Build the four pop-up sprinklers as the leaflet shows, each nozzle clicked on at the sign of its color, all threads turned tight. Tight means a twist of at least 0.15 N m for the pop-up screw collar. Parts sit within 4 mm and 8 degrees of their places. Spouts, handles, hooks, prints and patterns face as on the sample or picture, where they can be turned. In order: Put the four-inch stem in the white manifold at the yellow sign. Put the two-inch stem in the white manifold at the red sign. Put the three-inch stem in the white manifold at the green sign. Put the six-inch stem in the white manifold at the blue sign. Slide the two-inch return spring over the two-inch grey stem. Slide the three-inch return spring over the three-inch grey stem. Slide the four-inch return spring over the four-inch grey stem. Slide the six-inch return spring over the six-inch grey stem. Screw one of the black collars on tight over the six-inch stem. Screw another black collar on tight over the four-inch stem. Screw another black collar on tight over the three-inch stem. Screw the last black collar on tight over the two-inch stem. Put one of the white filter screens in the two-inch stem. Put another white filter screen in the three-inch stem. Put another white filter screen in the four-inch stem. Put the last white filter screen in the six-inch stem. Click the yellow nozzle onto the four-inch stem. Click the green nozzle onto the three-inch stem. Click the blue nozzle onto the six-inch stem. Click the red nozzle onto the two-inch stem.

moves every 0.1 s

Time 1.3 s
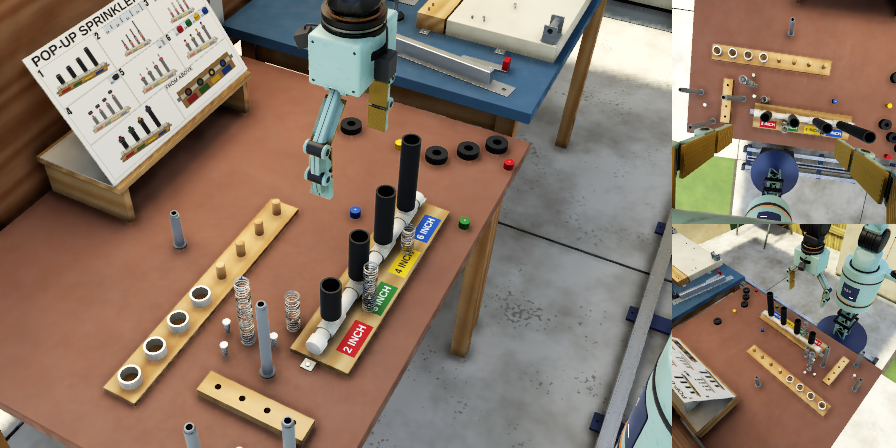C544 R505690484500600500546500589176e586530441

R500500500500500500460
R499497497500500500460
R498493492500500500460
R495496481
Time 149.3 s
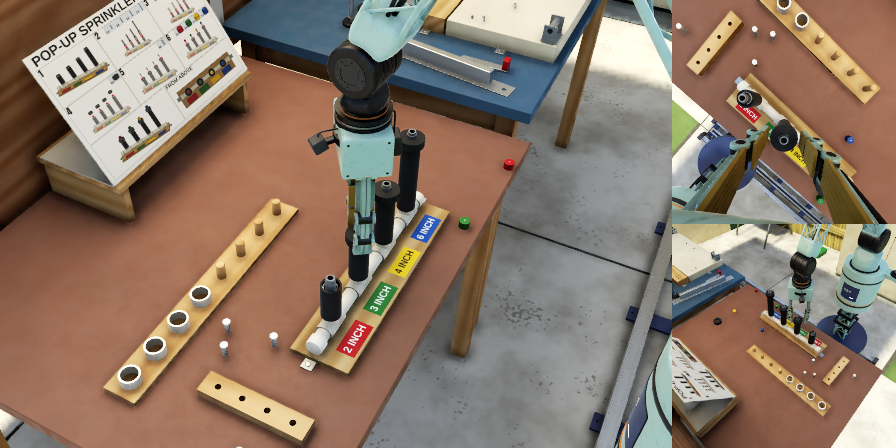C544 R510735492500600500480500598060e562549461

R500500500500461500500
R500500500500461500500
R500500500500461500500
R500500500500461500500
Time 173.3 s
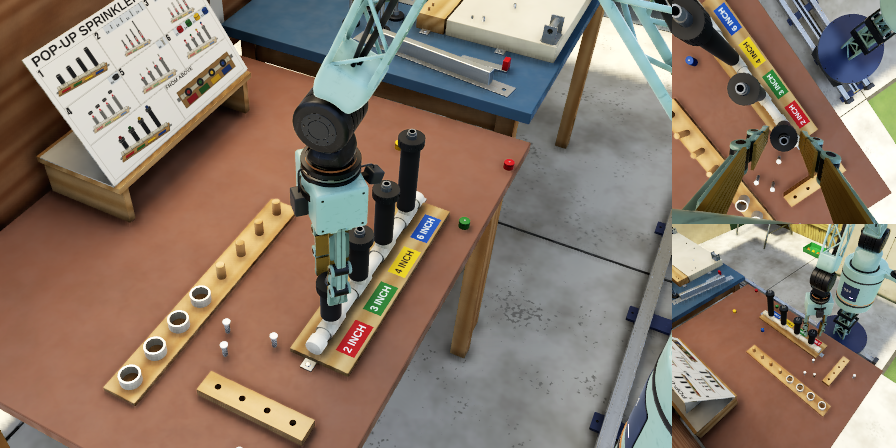C544 R498741468500600500538500408060e550553447

R500500500500460500500
R500500500500460500500
R500500500500460500500
R500500500500460500500
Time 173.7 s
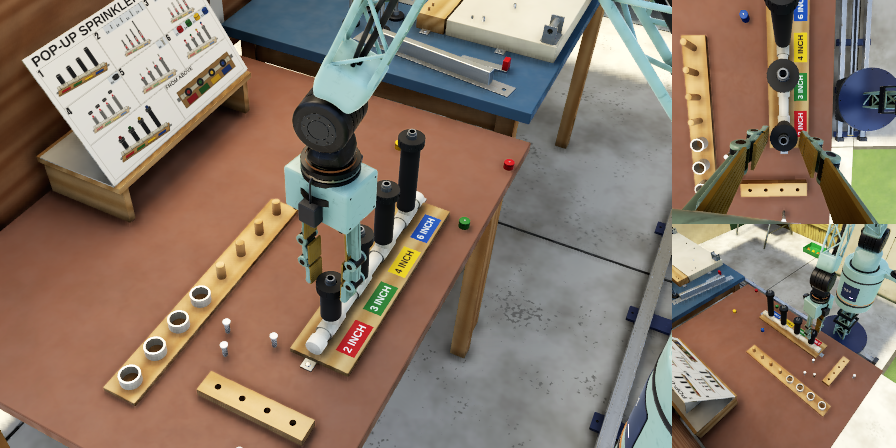C544 R498741468500600500585500447060e550553447

R500500500500460500500
R500500500500460500500
R500500500500461500500
R500500500500461500500
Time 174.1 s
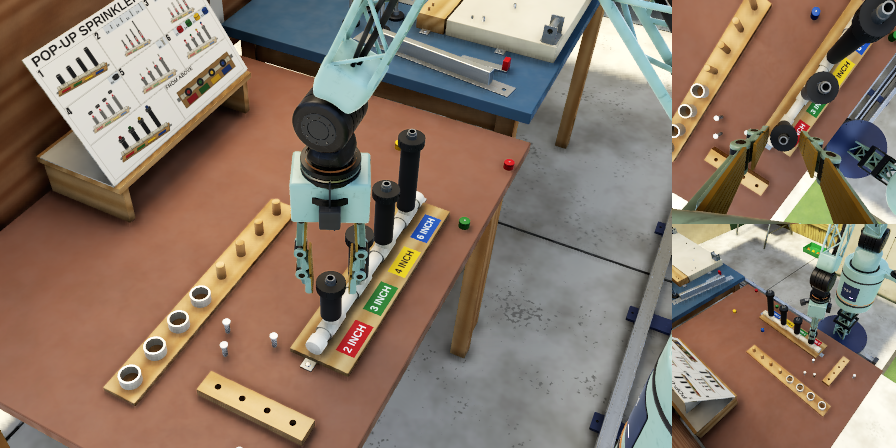C544 R498741468500600500600500506060e550553447

R500500500500460500500
R500500500500460500500
R500500500500461500500
R500500500500460500500
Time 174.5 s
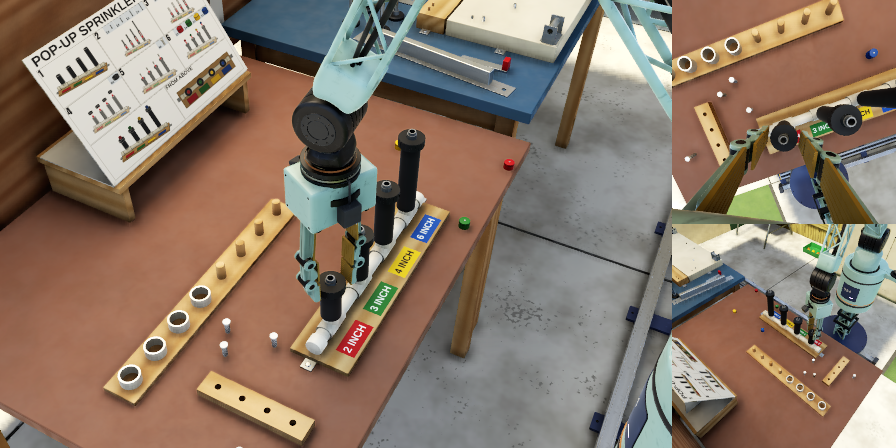C544 R498741468500600500578500563060e550553447

R500500500500460500500
R500500500500461500500
R500500500500461500500
R500500500500460500500
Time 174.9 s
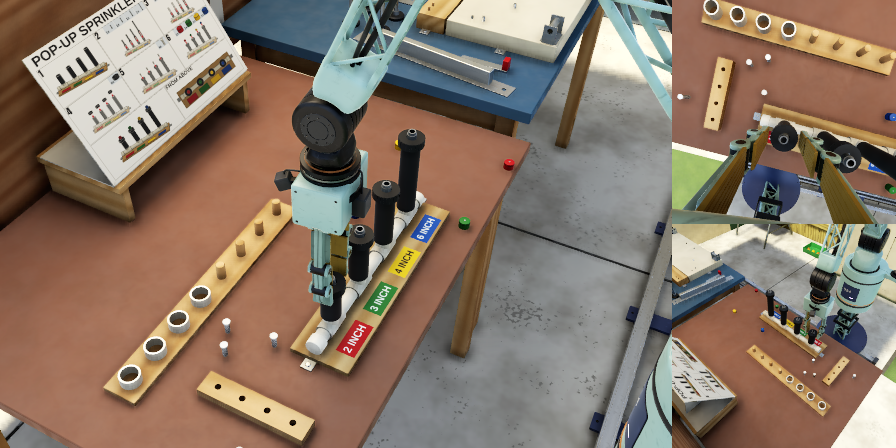C544 R498741468500600500528500596060e550553447

R500500500500460500500
R500500500500460500500
R500500500500460500500
R500500500500461500500
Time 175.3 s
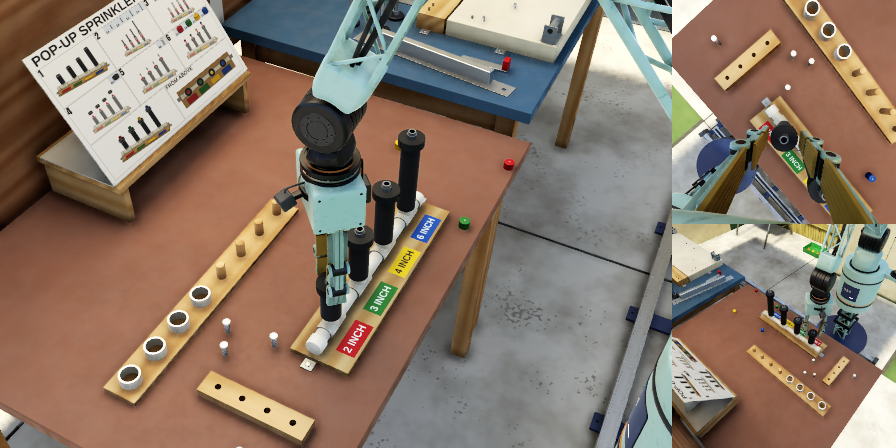C544 R498741468500600500466500594060e550553447

R500500500500461500500
R500500500500460500500
R500500500500460500500
R500500500500461501500
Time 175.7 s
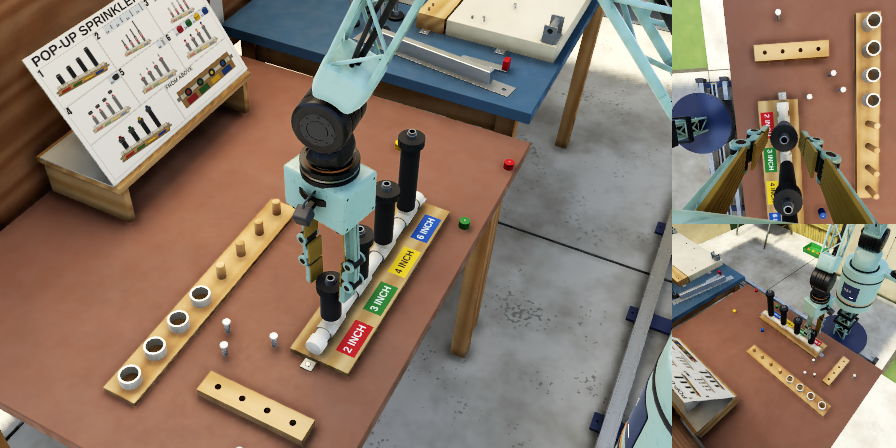C544 R497741468500600500418500558060e550553447

R500500500500461501500
R500500500500460500500
R500500500500460500500
R500500500500460500500
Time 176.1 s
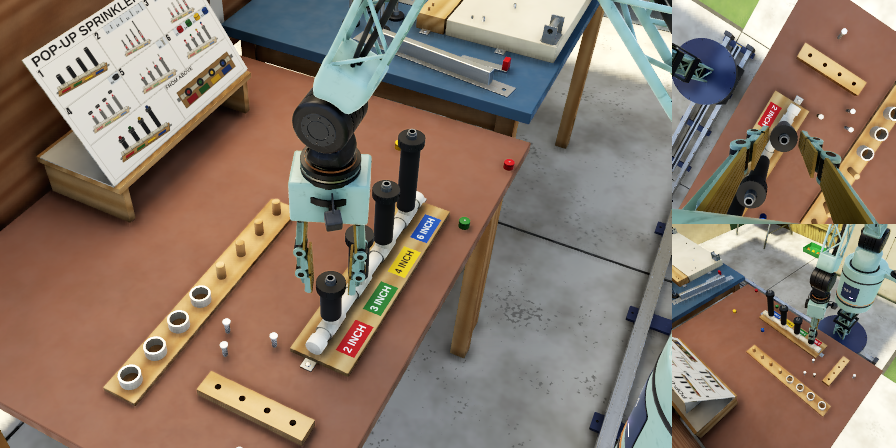C544 R498741468500600500400500500060e550553447

R500500500500460500500
R500500500500461500500
R500500500500461500500
R500500500500460500500
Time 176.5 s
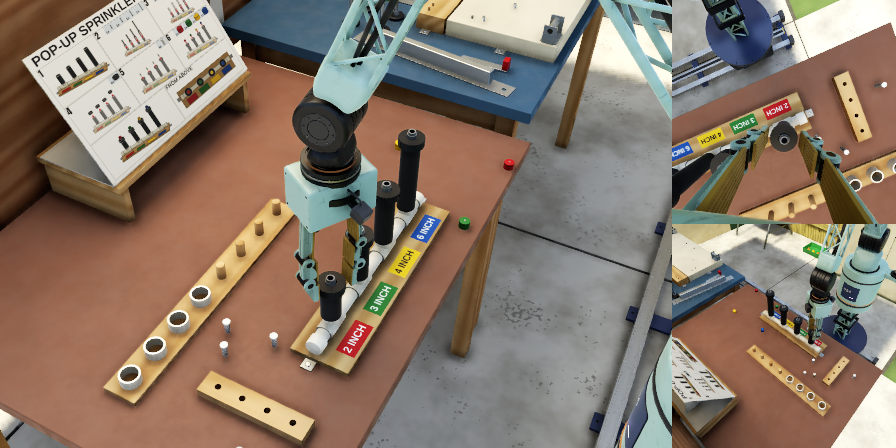C544 R498741468500600500419500442060e550553447

R500500500500460500500
R500500500500468500500
R500500500500484500500
hold
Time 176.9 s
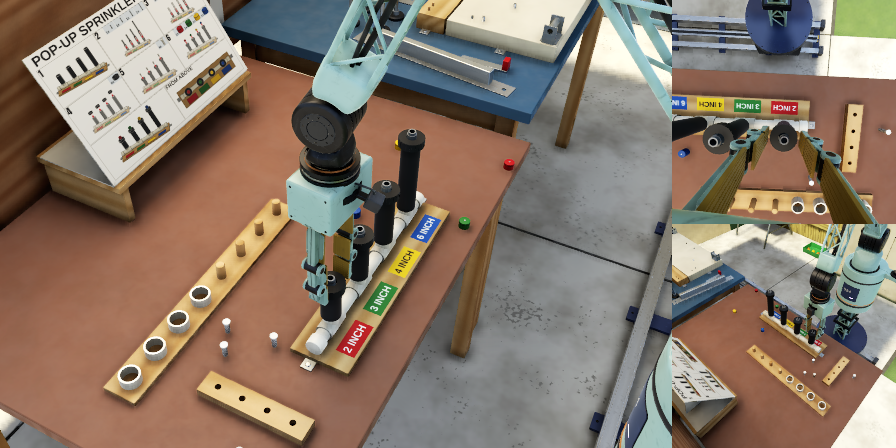C544 R497741468500600500446500416060e550553447

hold
R500500500500501500485
hold
hold
hold
